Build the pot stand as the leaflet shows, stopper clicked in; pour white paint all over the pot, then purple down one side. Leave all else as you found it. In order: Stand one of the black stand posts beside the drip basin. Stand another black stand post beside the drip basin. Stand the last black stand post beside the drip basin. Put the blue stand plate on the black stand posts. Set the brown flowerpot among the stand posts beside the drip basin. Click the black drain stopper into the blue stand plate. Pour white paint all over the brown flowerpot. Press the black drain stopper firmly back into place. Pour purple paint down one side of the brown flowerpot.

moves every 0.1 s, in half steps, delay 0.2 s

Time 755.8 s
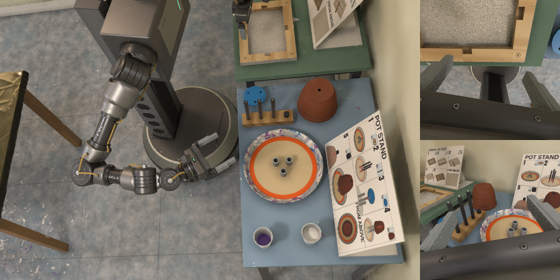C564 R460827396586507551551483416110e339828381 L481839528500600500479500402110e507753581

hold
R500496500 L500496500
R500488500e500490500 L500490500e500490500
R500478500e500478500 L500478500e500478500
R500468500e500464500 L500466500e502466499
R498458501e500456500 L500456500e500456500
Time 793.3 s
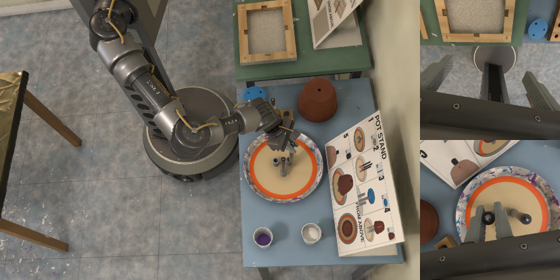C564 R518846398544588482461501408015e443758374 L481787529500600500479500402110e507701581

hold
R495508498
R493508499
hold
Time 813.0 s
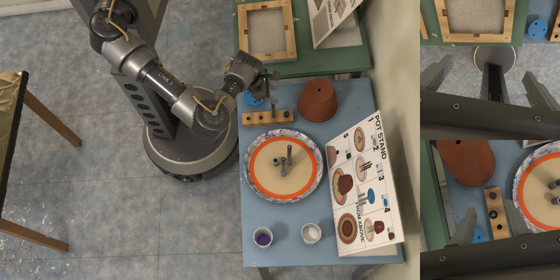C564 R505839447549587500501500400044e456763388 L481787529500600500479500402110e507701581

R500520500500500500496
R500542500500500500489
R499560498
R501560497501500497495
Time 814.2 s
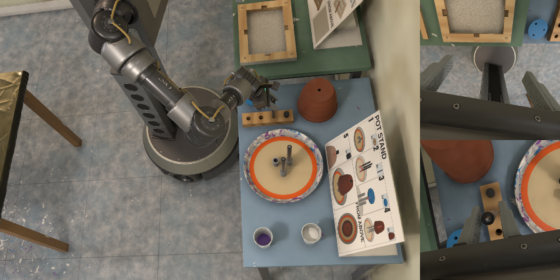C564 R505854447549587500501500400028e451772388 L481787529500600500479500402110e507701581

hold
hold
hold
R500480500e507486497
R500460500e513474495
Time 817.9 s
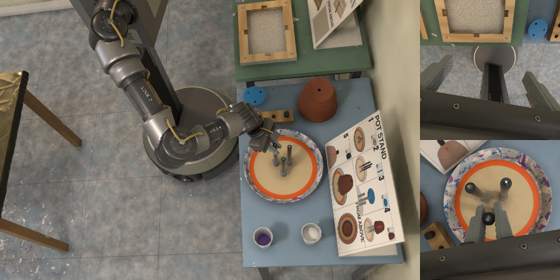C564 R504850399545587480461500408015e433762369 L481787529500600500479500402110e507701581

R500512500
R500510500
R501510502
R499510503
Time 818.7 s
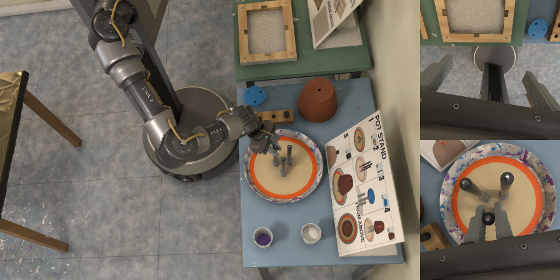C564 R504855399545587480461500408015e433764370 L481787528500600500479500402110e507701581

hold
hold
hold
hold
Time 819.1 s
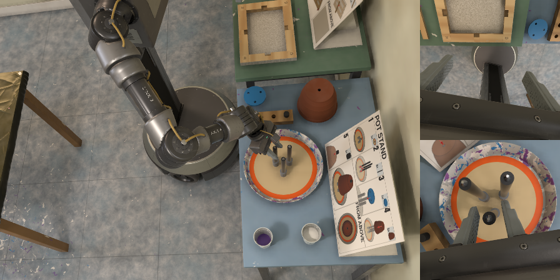C564 R504855399545587480461500408036e433764370 L481787528500600500479500402110e507701581

hold
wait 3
R500480500
R498460501
R500442500
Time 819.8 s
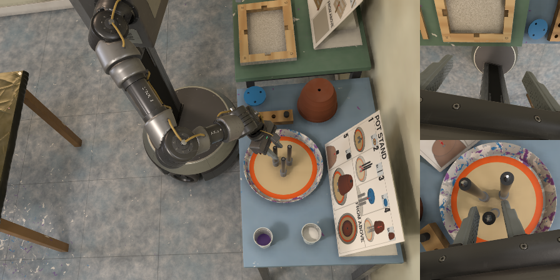C564 R504854399545587480461500408036e433764370 L481787528500600500479500402110e507701581

R499438503500500500504
R498438516500496500500
R493446535500490500509
R487456564500482500500
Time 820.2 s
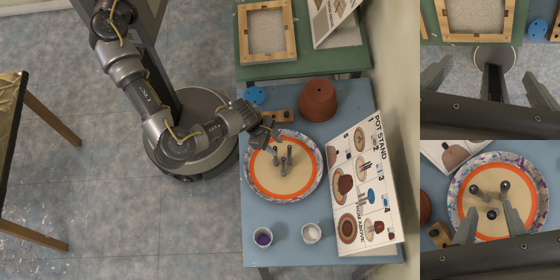C564 R503842400546587481462500408040e433758367 L481787528500600500479500402110e507701581

R481466587499476503510
R477484604499470503500
R476504607501468502510e538512530
R475530605501468502500
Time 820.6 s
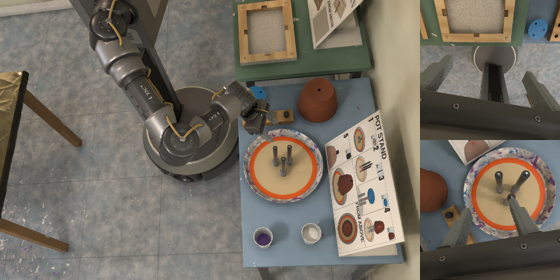C564 R500835415548587488476500403059e438757370 L481787528500600500479500402110e507701581

R478548595500468500509
R478562591500470500500
R478566589500470500509
R478566589501470502500
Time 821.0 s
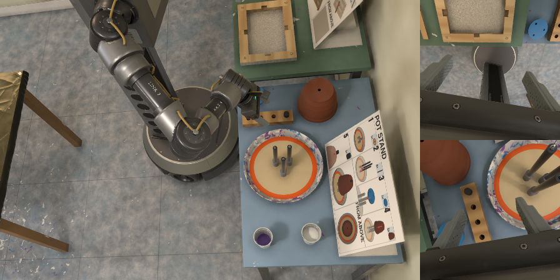C564 R495843435549587498498499400078e443765377 L481787529500600500479500402110e507701581

R477568587500470500510
R477568587502470499500
R477568587502470499509
R478566584500470500500e512542547
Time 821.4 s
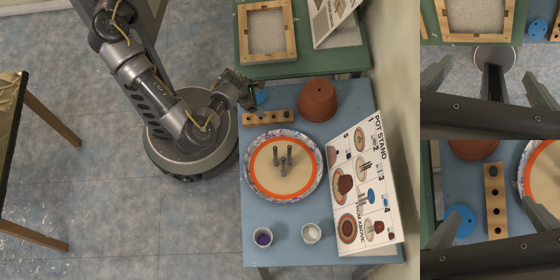C564 R491857453547588508519499402097e443777385 L481787529500600500479500402110e507701581

R477564582500472500504
R484550567502478499500
R487538548503484501500
R493520526500490500500
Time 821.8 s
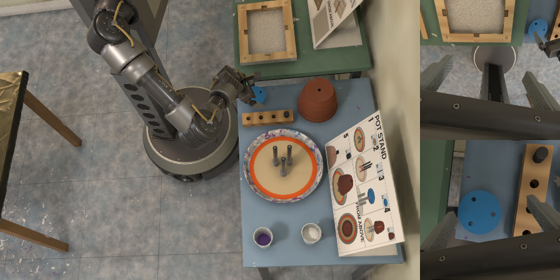C564 R486870469545588517537499407110e446785394 L481787529500600500479500402110e507701581

hold
hold
hold
hold
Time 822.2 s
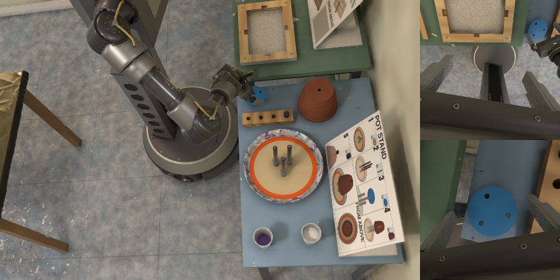C564 R486872472544588519541499409110e446786397 L481787528500600500479500402110e507701581

R503514501500496500500
R503530501500492500496
R503542501503490501500
R503542501502492499492
R503536501
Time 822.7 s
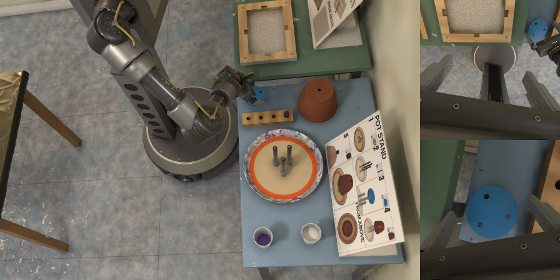C564 R486876473543588521544499410109e446788398 L481787529500600500479500402110e507701581

R498528501500498500500
R500514500
R498506501
R500500500
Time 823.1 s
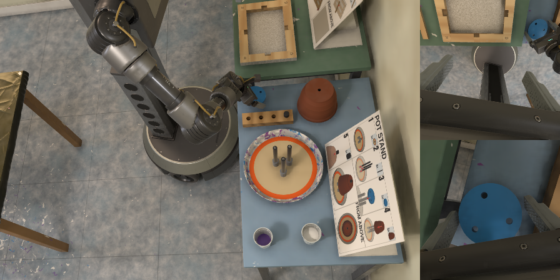C564 R486883473542588522547500412102e445790400 L481787529500600500479500402110e507701581

R500500500500500500460
R500498500500500500460
R500500500500500500460
R500500500500500500460
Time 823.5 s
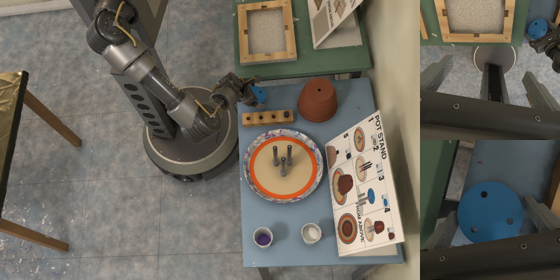C564 R486883473542588523547500412089e445790400 L481787528500600500479500402110e507701581

R500500500500500500490
R500500500500500500490
R500500500500500500490
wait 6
R501476497
R503452490
R511434468
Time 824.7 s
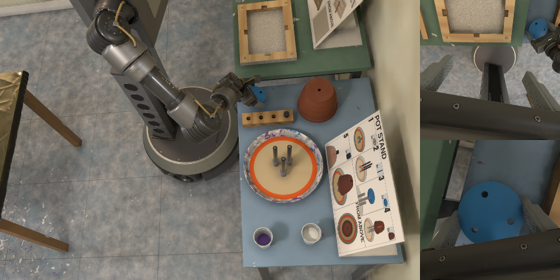C564 R486883473542588523547500412088e445789399 L481787529500600500479500402110e507701581

R515432442
R523428424
R527424416
R526424414
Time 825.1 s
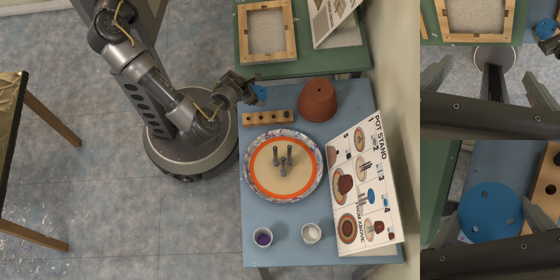C564 R489870465542588523547500412088e445780389 L481787529500600500479500402110e507701581

R528422413e486422439
R526424414
R528424413
R526424414
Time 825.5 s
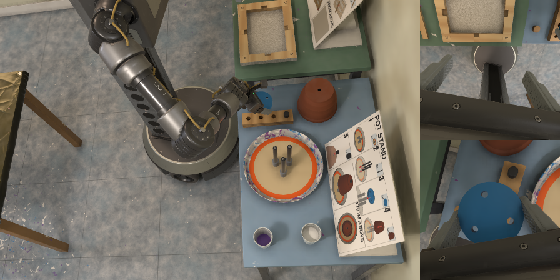C564 R494855447542588523547500412088e442765376 L481787528500600500479500402110e507701581

R527424412
R527434407
R530446402
R532476397
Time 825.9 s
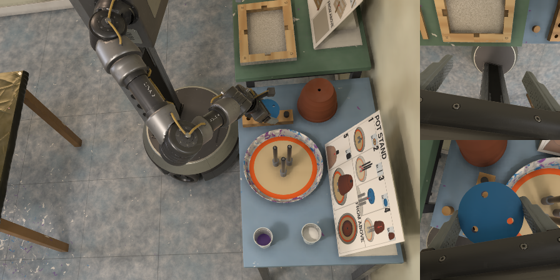C564 R499839430542588523547500412088e435752366 L481787528500600500479500402110e507701581

R533504394
R534528396e486498493
R529540406e496508500
R519546434e504514505
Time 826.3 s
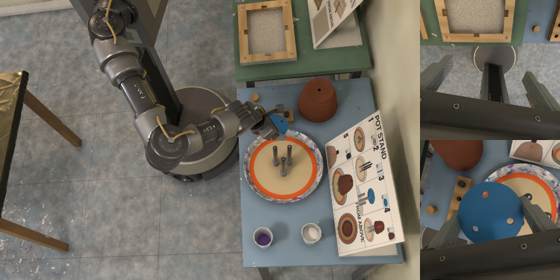C564 R506836409542588523547500412088e429748362 L481787529500600500479500402110e507701581

R509544464
R503528486
hold
hold
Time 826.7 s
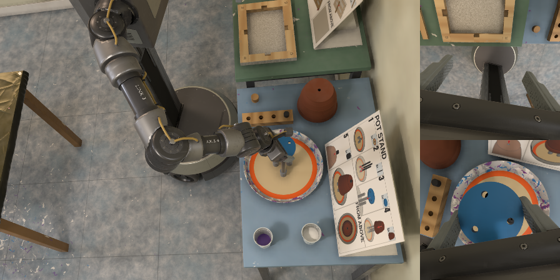C564 R509845397542588523547500412088e430751363 L481787528500600500479500402110e507701581

hold
hold
hold
R501504502
R499508503
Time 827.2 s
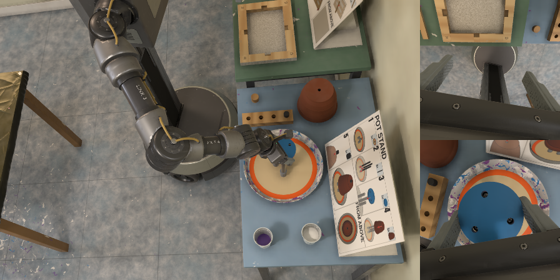C564 R509845397542588523547500412088e430751363 L481787528500600500479500402110e507701581

R499510503
R500510500
R500510500
R500510500500500500518
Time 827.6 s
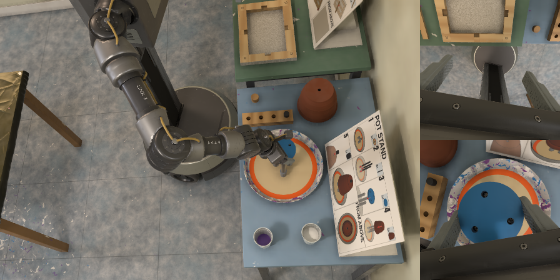C564 R510847397542588523547500412088e431752364 L481787528500600500479500402110e507701581

hold
hold
hold
R500500500
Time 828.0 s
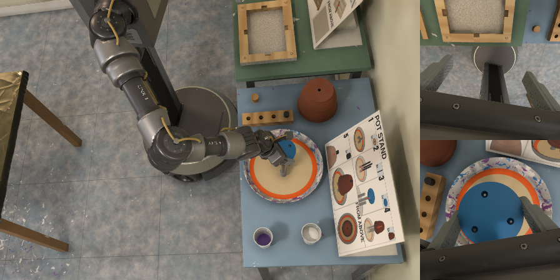C564 R510848397542588523547500412102e431753364 L481787528500600500479500402110e507701581

hold
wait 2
R500476500
R500452500
R500436500500502500500
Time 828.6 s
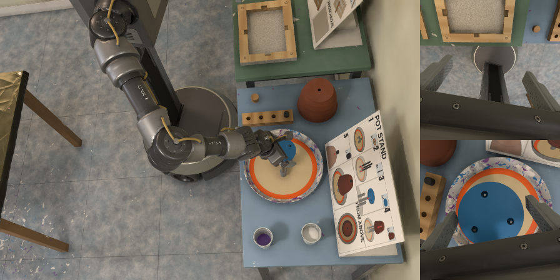C564 R509848397542588523547500412106e431752364 L481787528500600500479500402110e507701581

R499440503500504500500
R506448509499506498500
R512464519499508498500
R526488543502510499500
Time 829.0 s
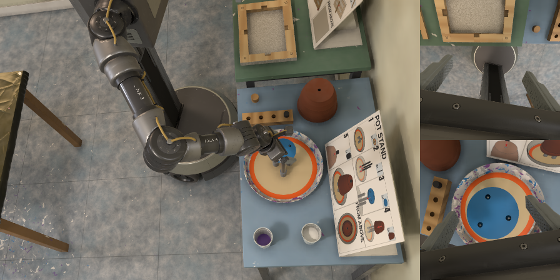C564 R510837397543588522545500411106e428746361 L481787528500600500479500402110e507701581

R542506567502512499500
R554518586502514499500
R558522591499516498500
R558522595499516498500
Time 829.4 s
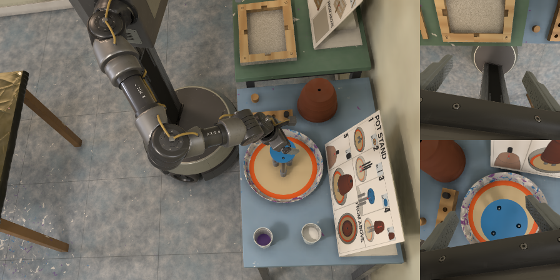C564 R516835407545587519539500408106e437749367 L481787528500600500479500402110e507701581

R558522595500516496503e577526568
R558520595500518496500e572526572
R557522593501518497500
R558522595501516497500
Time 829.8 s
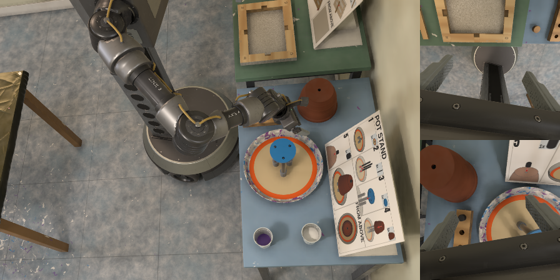C564 R528839426549586514528500404109e452754380 L481787529500600500479500402110e507701581

R558522595499516498500
R557520593499516498500
R554520590499516498500
R544516573500512496500
